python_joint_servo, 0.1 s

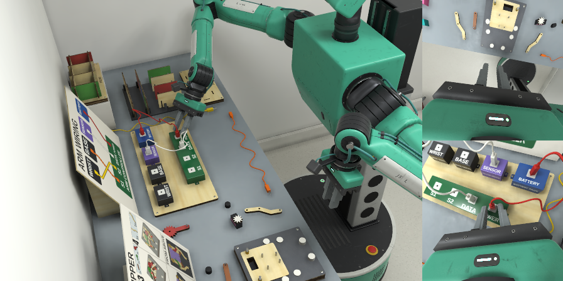R joints 93 55 -108 125 -130 50 -124, 570 -167 63, 55 32 -77, 50 -87 0, 25. L joints 142 97 -106 132 106 -114 39, 337 456 259, 13 0 -99, 1 -100 1, 21. Torso joints 527. Base. Camera 802 1089 1143, -20 -72 -67, -95 32 -6
right.servo_j([1.621, 0.959, -1.877, 2.180, -2.273, 0.867, -2.158])
right.gripper.move(0.025)
left.servo_j([2.475, 1.699, -1.856, 2.299, 1.842, -1.987, 0.684])
left.gripper.move(0.021)
torso.move(0.527)
base.move(0.000, 0.000, 0.000)

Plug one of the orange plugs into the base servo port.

right.servo_j([1.666, 1.000, -1.862, 2.239, -2.219, 0.915, -2.162])
left.servo_j([2.439, 1.617, -1.861, 2.331, 1.905, -1.949, 0.875])
